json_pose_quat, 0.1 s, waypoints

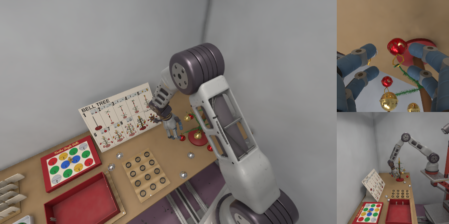R 660 -178 134, -33 -20 -92, 53 -85 0, 44, tips 19 -30 146, 18 30 147, -18 30 146, -18 -30 146. Base. Camera 359 223 939, 43 -46 -78, -73 -68 0
{"arm": {"position": [0.660, -0.178, 0.134], "rotation": [0.053, 0.943, 0.270, -0.189], "gripper": 0.044, "thumb": [0.019, -0.030, 0.146], "index": [0.018, 0.030, 0.147], "middle": [-0.018, 0.030, 0.146], "ring": [-0.018, -0.030, 0.146]}, "base": [0.000, 0.000, 0.000]}

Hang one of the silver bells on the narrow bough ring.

{"arm": {"position": [0.642, -0.168, 0.153], "rotation": [0.063, 0.929, 0.321, -0.173], "gripper": 0.046, "thumb": [0.019, -0.031, 0.146], "index": [0.018, 0.031, 0.147], "middle": [-0.018, 0.031, 0.146], "ring": [-0.018, -0.031, 0.146]}, "base": [-0.001, 0.000, 0.000]}
